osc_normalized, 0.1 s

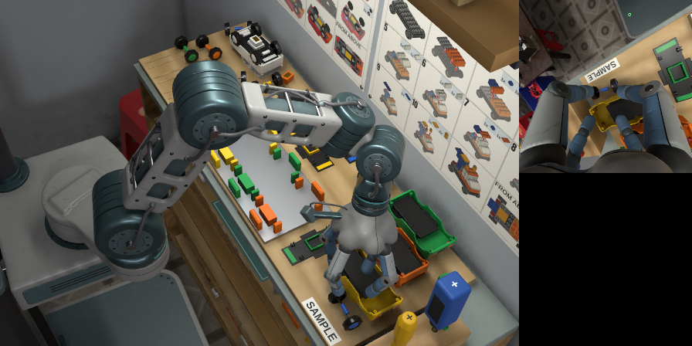R 452 -341 113, -18 -21 -96, 92 31 -24, 60, tips 0 -40 158, 39 0 157, 0 40 157, -40 0 157. Base. Camera 51 -813 1135, 26 57 -78, 91 -42 0

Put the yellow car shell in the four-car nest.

[0.006, 0.004, 0.000, 0.006, -0.003, 0.014, -0.20, 0.000, -0.051, 0.000, 0.053, 0.000, 0.000, 0.000, 0.054, 0.000, -0.053, 0.000, 0.000, 0.000, 0.000, 0.000]
